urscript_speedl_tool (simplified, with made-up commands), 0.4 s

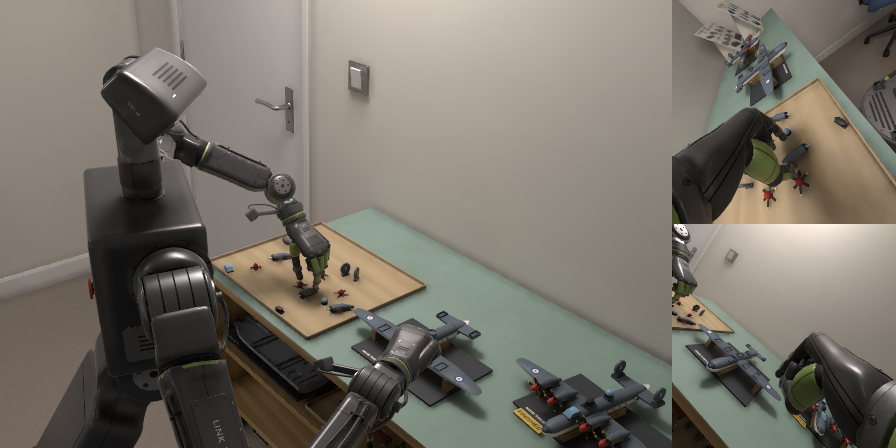R 142 810 1085, 29 76 58, 36 -65 67, 0, tips 21 44 80, 18 48 124, 6 44 74, -10 40 66, -22 38 59. L -58 920 1540, 2 100 -2, -70 2 71, 23, tips 15 -21 124, 15 -74 126, 6 -43 74, -10 -40 66, -21 -39 59. Base. Camera 969, 0 45 89, 100 -1 0

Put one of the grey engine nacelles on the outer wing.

right: speedl(in_tool([-0.001, 0.000, 0.000, 0.00, 0.00, 0.00]), a=5)
right: rq_move(255)
right: set_thumb([0.000, 0.000, 0.000])
right: set_index([0.000, 0.000, 0.000])
right: set_middle([0.000, 0.000, 0.000])
right: set_ring([0.000, 0.000, 0.000])
right: set_little([0.000, 0.000, 0.000])
left: speedl(in_tool([-0.001, 0.000, 0.004, 0.00, 0.00, 0.00]), a=5)
left: rq_move(194)
left: set_thumb([0.000, 0.000, 0.000])
left: set_index([0.000, 0.000, 0.000])
left: set_middle([0.000, 0.000, 0.000])
left: set_ring([0.000, 0.000, 0.000])
left: set_little([0.000, 0.000, 0.000])
set_base([0.000, 0.000, 0.000])
